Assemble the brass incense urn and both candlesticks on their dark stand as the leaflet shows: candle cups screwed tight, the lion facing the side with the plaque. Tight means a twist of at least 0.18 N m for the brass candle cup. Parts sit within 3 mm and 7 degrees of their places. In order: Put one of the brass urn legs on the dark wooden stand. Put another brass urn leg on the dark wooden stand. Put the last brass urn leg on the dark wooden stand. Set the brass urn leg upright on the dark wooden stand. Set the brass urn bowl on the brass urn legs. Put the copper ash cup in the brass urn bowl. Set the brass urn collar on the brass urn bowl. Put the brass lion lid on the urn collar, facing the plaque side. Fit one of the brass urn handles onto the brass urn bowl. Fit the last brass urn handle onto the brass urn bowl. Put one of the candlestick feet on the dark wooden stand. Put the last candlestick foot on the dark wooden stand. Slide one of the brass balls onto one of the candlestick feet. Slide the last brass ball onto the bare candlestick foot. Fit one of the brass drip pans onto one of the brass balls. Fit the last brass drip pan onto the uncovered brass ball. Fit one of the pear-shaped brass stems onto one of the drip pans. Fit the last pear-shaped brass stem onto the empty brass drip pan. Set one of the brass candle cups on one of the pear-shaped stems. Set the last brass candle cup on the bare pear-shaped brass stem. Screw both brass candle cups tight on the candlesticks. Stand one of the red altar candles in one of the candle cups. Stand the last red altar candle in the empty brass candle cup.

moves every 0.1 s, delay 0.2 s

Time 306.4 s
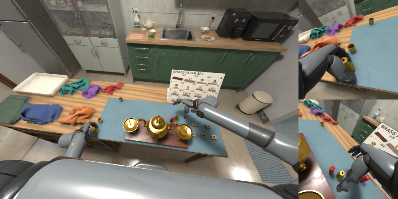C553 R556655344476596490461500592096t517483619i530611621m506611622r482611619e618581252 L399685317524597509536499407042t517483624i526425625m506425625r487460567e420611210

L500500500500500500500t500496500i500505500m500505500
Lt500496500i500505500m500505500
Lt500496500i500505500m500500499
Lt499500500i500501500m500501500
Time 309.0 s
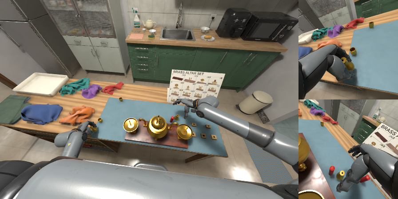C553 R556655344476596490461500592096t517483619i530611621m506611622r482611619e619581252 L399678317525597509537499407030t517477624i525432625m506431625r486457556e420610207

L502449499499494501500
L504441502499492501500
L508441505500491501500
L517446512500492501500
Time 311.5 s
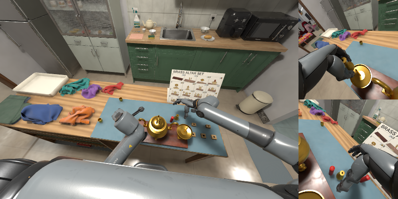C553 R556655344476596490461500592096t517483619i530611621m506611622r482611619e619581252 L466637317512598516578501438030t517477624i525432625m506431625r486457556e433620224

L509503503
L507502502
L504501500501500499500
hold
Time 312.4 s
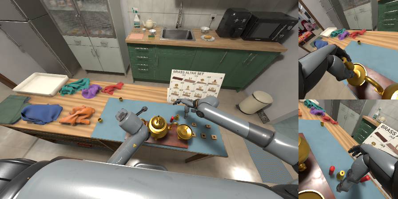C553 R556655344476596490461500592096t517483619i530611621m506611622r482611619e618581252 L470638319513598516578500438030t517477624i525432625m506431625r486457556e435621225

L499500500
L498500500
L498501500
L498503500
L498503500
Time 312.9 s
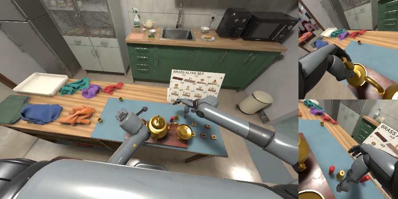C553 R556655344476596490461500592096t517483619i530611621m506611622r482611619e618581252 L469639319512598516578500438030t517477624i525432625m506431625r486457556e434621225

L498502500
L499502500
L500502500
L501502499
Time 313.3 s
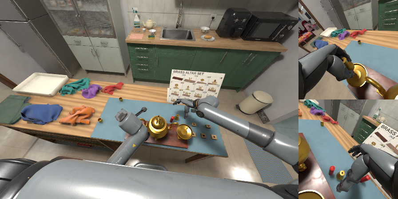C553 R556655344476596490461500592096t517483619i530611621m506611622r482611619e618581252 L468641319513598516578500438030t517477624i525432625m506431625r486457556e434620225

L501502499
hold
hold
hold
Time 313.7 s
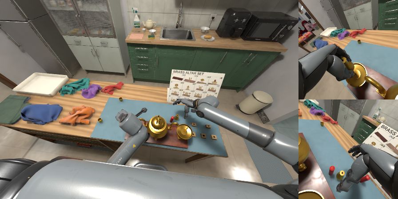C553 R556655344476596490461500592096t517483619i530611621m506611622r482611619e618581252 L469642319512598516578500438030t517477624i525432625m506431625r486457556e434620224

L499504500
L499510500
L500517499
L500521499e493498497
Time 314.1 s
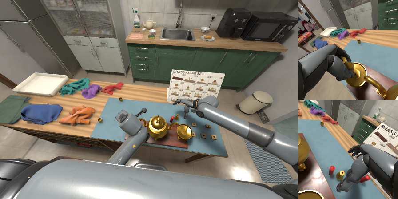C553 R556655344476596490461500592096t517483619i530611621m506611622r482611619e618581252 L468644319512598516578500438030t517477624i525432625m506431625r486457556e433620224

L499522500
L499522500
L500518499
L500513499
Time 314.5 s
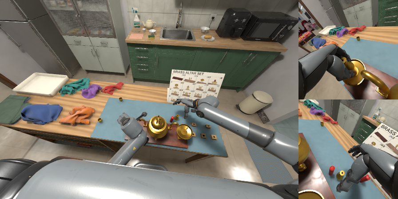C553 R556655344476596490461500592096t517483619i530611621m506611622r482611619e618581252 L469654319512598516578500438030t517477624i525432625m506431625r486457556e431619222

L499507499
L499503500
L500501500
hold
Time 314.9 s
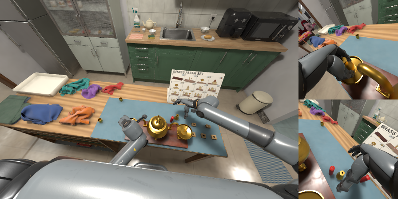C553 R556655344476596490461500592096t517483619i530611621m506611622r482611619e618581252 L468658319512598516578500438030t517477624i525432625m506431625r486457556e431619222

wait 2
Ri500499501r500499500
Rt500501501i500498502m500499501r502480502
Rt500503502i500496502m500497501r504449491
Rt500505503m500496502r505435462
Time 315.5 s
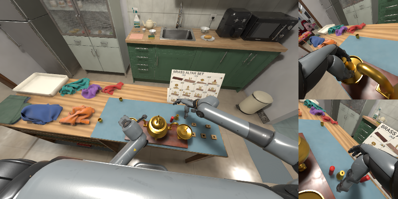C553 R556655344476596490461500592096t517483620i529610622m506611623r483598621e618581252 L469658319512598516578500438030t517477624i525432625m506431625r486457556e431619222

Rt500503501i500497501r503455451
Rt500502501r501481463
hold
Rr500499494
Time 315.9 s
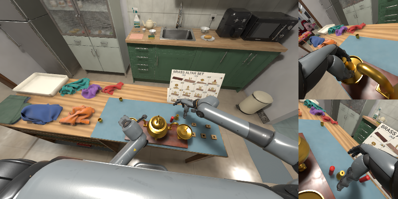C553 R556655344476596490461500592096t517487622i529606623m506607624r487541574e618581252 L469658319512598516578500438030t517477624i525432625m506431625r486457556e431619222

Rr500500495
R500501500500499500500t500504501i499492501m500497500 L500500499t501487498i500506499m500507498
R500508500500495499500t500510501i499487501m500491500 Lt500496499i500502499m500502499
R500516500500490499500t500510501i499485501m500488500 Lt500501500i500499500m500499500
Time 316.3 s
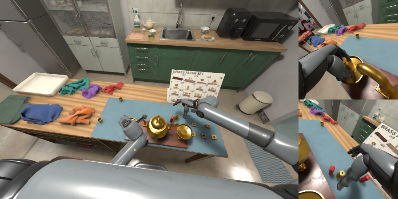C553 R556656344476597489460500592096t517490623i529601624m506605624r487540567e618581252 L469659319513598516578500438030t517478624i525432625m506431625r486457556e431619222

R500525500501486500500t500511500i499487500m500488500 Lt500501500i500499500m500499500
R500530501501484500500t500512500i499488500m500488500 L500498500t500502500i500498500m500498500
R500525501500488500500t500513500i499494500m500488500 L500495500t500502500i500498500m500498500
R499515500500493500500t500507500i500496500m500494500 L500489500t500505500i501494500m500494500r500501502
